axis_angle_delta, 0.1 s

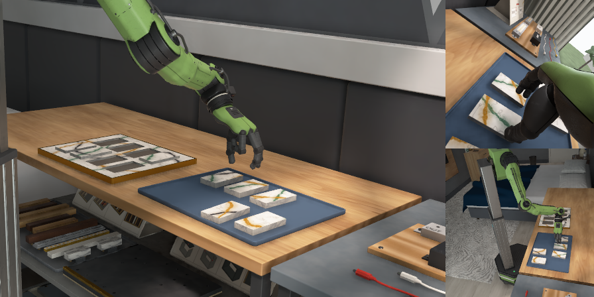R 282 -548 84, -5 -9 -99, -57 -81 10, 63, tips 15 8 124, 24 85 126, 6 86 125, -10 40 66. Base. Camera -1192 -741 518, 95 16 -26, 18 -98 5

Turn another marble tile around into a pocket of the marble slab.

position: 0.0 0.1 0.1; gripper: 6.2; thumb: 0.0 0.0 0.0; index: 0.0 0.0 0.0; ring: 0.0 0.0 0.0
base: 0.1 0.0 -0.9
